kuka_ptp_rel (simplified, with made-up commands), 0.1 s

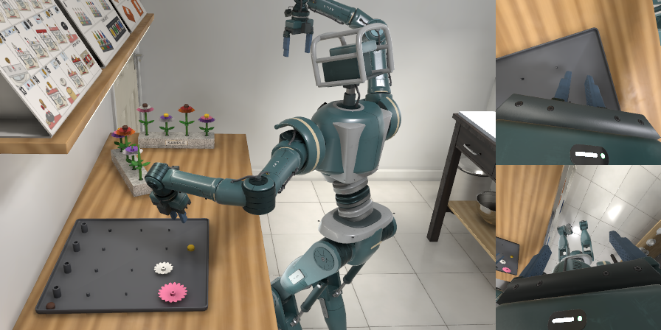R joints 160 15 -131 66 -26 109 -143, 395 -132 485, 0 0 -100, 0 -100 0, 110. L joints 92 121 -95 99 -65 87 -92, 213 550 88, 16 -41 -90, -93 -37 0, 27. Torso joints 384. Base. Camera -841 1236 899, 66 -61 -45, -66 -75 4

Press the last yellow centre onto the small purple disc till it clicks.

R: PTP_REL {A1 -0.01, A2 0.01, A3 0.00, A4 0.05, A5 0.00, A6 -0.04, A7 0.01}
L: PTP_REL {A1 -0.25, A2 0.23, A3 -0.45, A4 -1.37, A5 -0.55, A6 1.71, A7 -5.43}
